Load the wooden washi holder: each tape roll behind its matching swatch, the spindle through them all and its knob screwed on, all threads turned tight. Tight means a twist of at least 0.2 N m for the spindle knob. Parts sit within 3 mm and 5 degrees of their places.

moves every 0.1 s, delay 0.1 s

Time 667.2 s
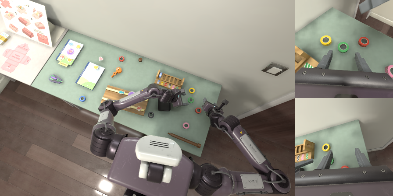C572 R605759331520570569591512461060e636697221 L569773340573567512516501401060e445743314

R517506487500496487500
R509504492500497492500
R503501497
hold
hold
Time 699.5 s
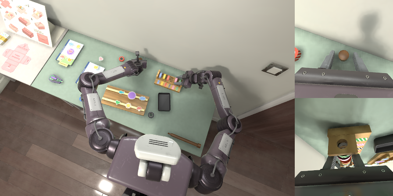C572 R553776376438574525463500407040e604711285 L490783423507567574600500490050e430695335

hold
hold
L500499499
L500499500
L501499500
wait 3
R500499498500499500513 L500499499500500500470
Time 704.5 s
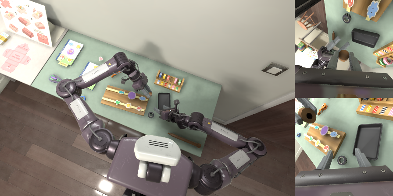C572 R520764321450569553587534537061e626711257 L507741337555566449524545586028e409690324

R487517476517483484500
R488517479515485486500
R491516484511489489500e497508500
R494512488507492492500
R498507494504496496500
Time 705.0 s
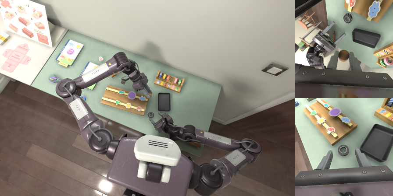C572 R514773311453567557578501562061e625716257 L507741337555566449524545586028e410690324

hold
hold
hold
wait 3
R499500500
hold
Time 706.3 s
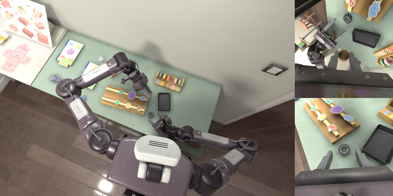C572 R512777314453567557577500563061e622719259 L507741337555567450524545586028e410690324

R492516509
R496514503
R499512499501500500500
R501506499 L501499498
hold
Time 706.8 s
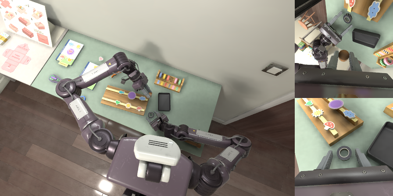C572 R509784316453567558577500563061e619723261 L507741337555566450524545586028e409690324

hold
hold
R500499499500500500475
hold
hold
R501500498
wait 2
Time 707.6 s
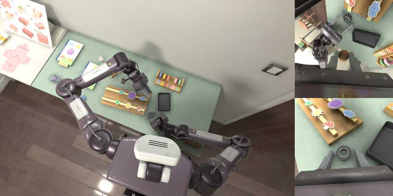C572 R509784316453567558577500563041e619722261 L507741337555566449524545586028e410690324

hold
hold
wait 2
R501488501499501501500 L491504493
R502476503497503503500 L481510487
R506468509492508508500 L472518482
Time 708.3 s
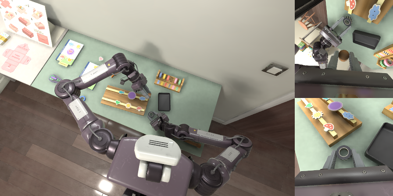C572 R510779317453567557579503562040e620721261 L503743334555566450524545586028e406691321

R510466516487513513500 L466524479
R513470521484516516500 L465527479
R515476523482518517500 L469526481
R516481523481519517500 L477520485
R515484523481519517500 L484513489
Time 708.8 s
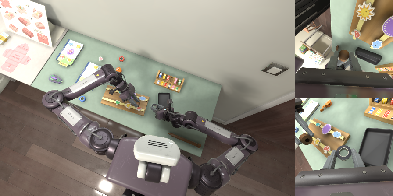C572 R517764329449569551586541529040e622715262 L486757325555566450524545586028e394692308

R515487524480519517500e500492506 L492507494
R515489524480520516500 L498502497500500500500
R515491524480520515500
R515493523480520515500
R516493523480520515500
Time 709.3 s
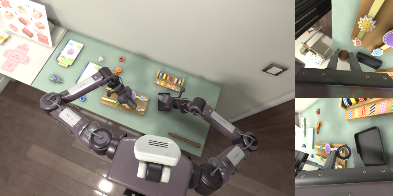C572 R525759343446572544570567477040e621713265 L484759323555566449524545586028e393692307

R515494523480520514500
R515496523480520514500
R515497523480520513500
R515498523479520513500
R515498523479520512500
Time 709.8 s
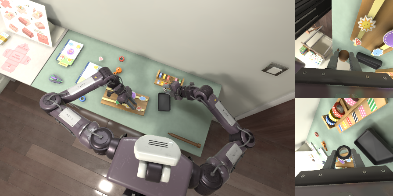C572 R533757356442573537534563430040e617713271 L484759323555566449524545586028e393692307

R516500523479521511500
R516501523479521511500
R515503523478521511500
R515504523478520511500
R515506523479520510500
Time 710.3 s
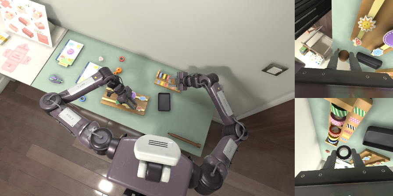C572 R541758370439574529490530405040e609712280 L484759323555566449524545586028e393692307

R514510522479520509500
R512516518483516507500
R509522512488511504500
R505525505494506502500
R502523500
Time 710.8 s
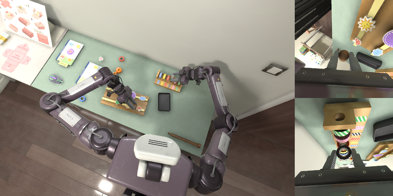C572 R546768379438574524464500407040e599711288 L484759323555566449524545586028e393692306

R501514498
hold
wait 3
L501499499
R501499498
hold
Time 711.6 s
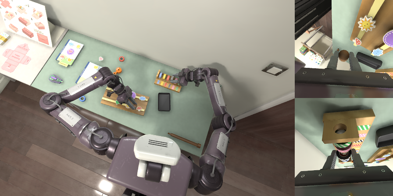C572 R547772378438574524464500407040e598712288 L484759323555566449524545586028e393692307

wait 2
R500500498500501500500
R501501498
R501503498
R501505499
R500506499
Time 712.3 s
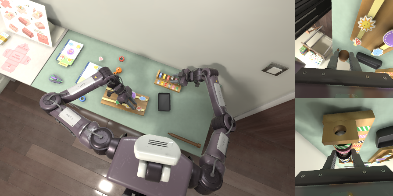C572 R547774378438574525463500407040e598713288 L484758323555566449524545586028e393692307

R500504498
R500502498
hold
hold
R500499498500500500513
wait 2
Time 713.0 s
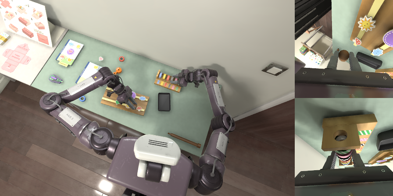C572 R547775379438574525463500407040e598714288 L484758323555566449524545586028e393692307

hold
hold
hold
hold
hold
R497498500499500499517
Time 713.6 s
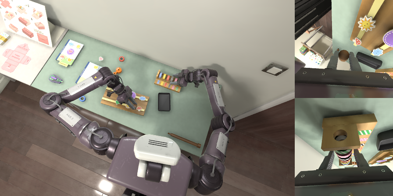C572 R547775379438574525463500407053e598714288 L484758323555566449524545586028e393692307

R493497501
R490496502500500498500
R491497502500500498500
R494500501
R498503499
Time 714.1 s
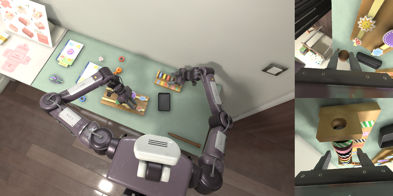C572 R542775380440576524463500407070e594712291 L484758323555566449524545586028e393692307

R500504498
R500505498
R500506498
R500505498
hold
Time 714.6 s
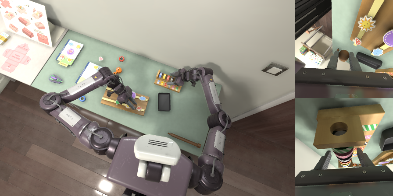C572 R542778380440576524463500407070e593713291 L484758323555566449524545586028e393692307

hold
hold
R501499498500500500475
hold
hold
R500499498
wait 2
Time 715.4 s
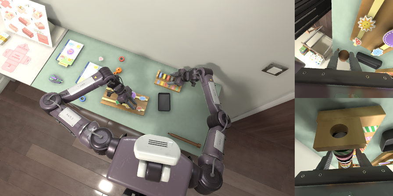C572 R542778380440576524464500407055e593713291 L484758323555566449524545586028e393692307

hold
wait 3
R501489497
R502479493500501500500
R506469485500501500500
R511466474500501500500
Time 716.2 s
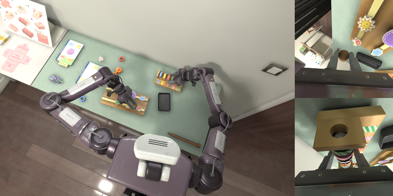C572 R543773379441577524463500407055e598713288 L484759324555566449524545586028e393692307

R515469464500502501500
R518475457500503501500e539502466
R519481454500503501500e540496462
R519486452500502501500e534498460 L500499499
R519490451500502501500e528502458
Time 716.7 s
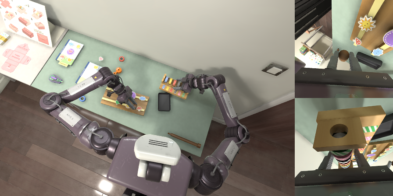C572 R552760358442577527458500409055e619714268 L484758323555566449524545586028e393692306

R519493451500503501500e525501455
R520497451500503501500e523497453
R520500451500503501500
R520504452500503500500
R520507452500503500500
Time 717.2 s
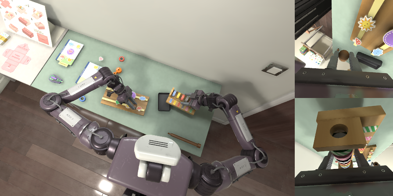C572 R563758332443576531452500412055e632712239 L484758323555566449524545586028e393692307

R519512453500503501500
R518517456500502501500
R515522464500502500500
R511525474
R506524486
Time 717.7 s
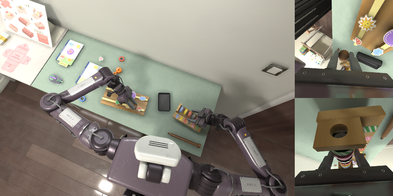C572 R572768309445576534448500415055e635700215 L484758323555566449524545586028e393692307

R502518495
R500509498499500500500
hold
hold
hold
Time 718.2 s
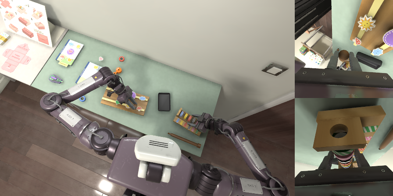C572 R573775307445577533448500415055e634701215 L484758323555566449524545586028e393692307

hold
R500499499
R499499500
hold
hold
hold
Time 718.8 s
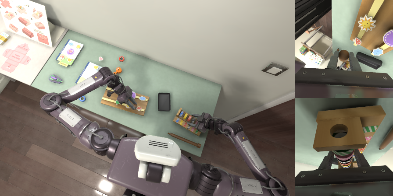C572 R573775307445577533448500415055e634701216 L484758323555566449524545586028e393692307

R500500498501501501500
R501501498
R500503498
R500504499
R500505499
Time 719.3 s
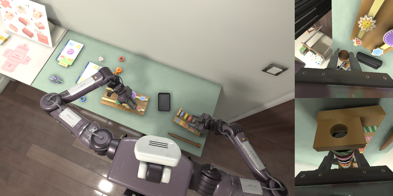C572 R573777307445576534447500415055e634702215 L484758323555566449524545586028e393692307

R500504499
hold
hold
R499500499500500500516
hold
R500500499
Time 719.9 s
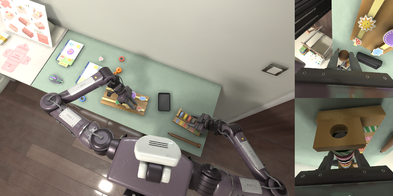C572 R573778307445576534447500415055e634702216 L484758323555566449524545586028e393692307

hold
hold
hold
hold
hold
R500491499500500500476
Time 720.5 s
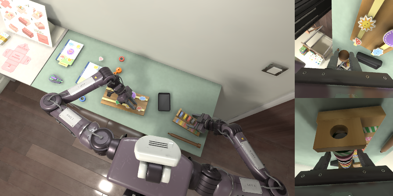C572 R573778307445576534447500415071e634702215 L484758323555566449524545586028e393692307

R500483499
R500480499
R500480499
R501478496
R502475491500499500500
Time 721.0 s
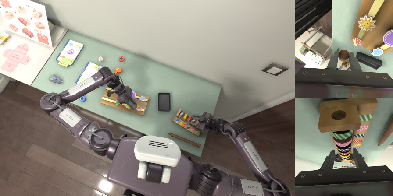C572 R573768307445576534447500415047e635697213 L484758323555566449524545586028e393692307

R507473480500497501500
R513474466501496501500
R517482454501495501500
R520494445500494501500
R521507444501494501500
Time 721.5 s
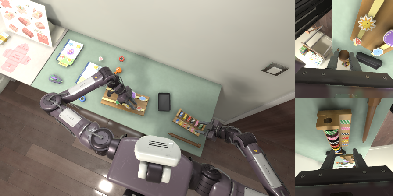C572 R581758287442576530454500411047e628671197 L484758323555566449524545586028e393692307

R520517447501494501500
R517525457500495501500
R514528467500496501500
R509525478
R504519486500498500500
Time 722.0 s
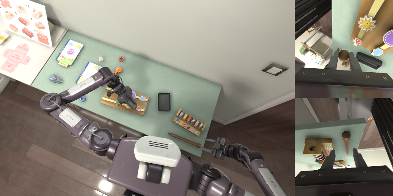C572 R589770266438574526461500408047e624661194 L484758323555566449524545586028e393692307

R501511493
hold
hold
R500499499
R499500499
R494508501
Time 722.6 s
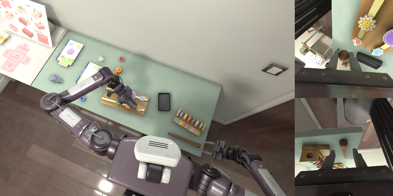C572 R590773264438574525462500407047e625663195 L484758323555566449524545586028e393692307

R489516503
R490517503
R493515502
R497513501
R499511499
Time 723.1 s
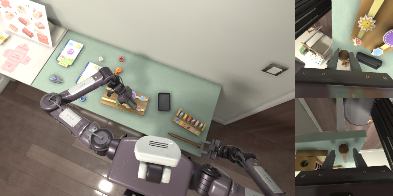C572 R586782266438574525462500407047e629670198 L484758323555566449524545586028e393692307

R499506499
hold
hold
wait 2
R500500499500501500471
hold
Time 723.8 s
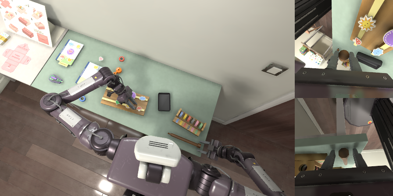C572 R586783266438574526462500408047e629671199 L484758323555566449524545586028e393692307

hold
hold
hold
hold
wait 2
R502488501 L511497499499501500500
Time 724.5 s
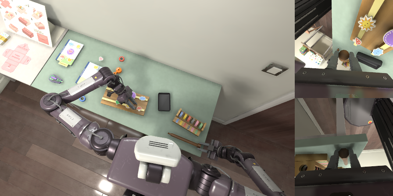C572 R586783266438574526462500408026e629671199 L484758323555566449524545586028e393692307

R507476502 L524494499498503501500
R520469506 L536492498498505501500
R532467511500501500500 L546492498498506501500e534505536
R544470514500502500500 L554495498497506501500e543505539
R552474515500502501500 L558500498496507501500
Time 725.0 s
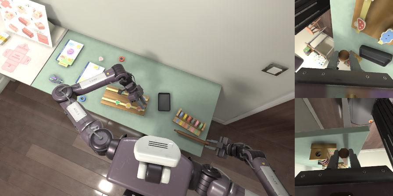C572 R599768271439575527460500408026e625663195 L506755323549565441531550581028e409695323

R555478515500503501500 L559506498496507502500
R557481514500503501500 L559511498497507502500
R559486509501504501500 L555519497497507501500
R557491503501505500500 L551526497497506501500
R549503488501506500500 L542530497498505501500
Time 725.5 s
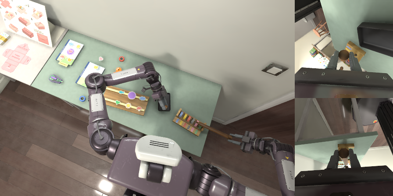C572 R632759277440573531454500411026e629667201 L537764322538561431540557572028e445701338

R537516474500506501500 L531530498499504500500
R517527470500505500500 L520526498499503500500
R500532474500504500500 L511519499
R494529484 L504510500
R496522493
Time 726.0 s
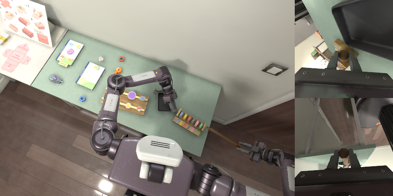C572 R641773265442573536447499415026e630671200 L549776322534560428543559569028e462705337

R497512498
hold
hold
hold
hold
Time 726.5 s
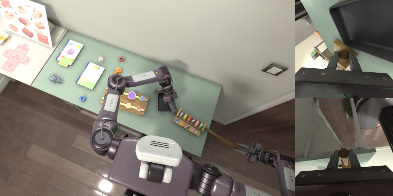C572 R641776264442573536447499415026e630673201 L549776322534560428542559569028e462705337

hold
R498498500 L498499499
hold
hold
R498499499501500500500 L498500499
hold
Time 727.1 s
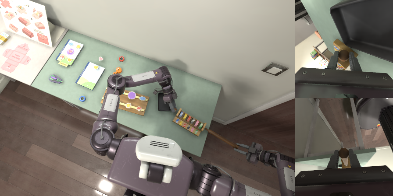C572 R641776264442573536447500415026e630673201 L548776322534560428542559569028e462705337

hold
R498498500500500499500 L499499499499501500500
R498499500 L500500499498501501500
R497499501 L501500498497500502500
R495499502 L503499496497500502500
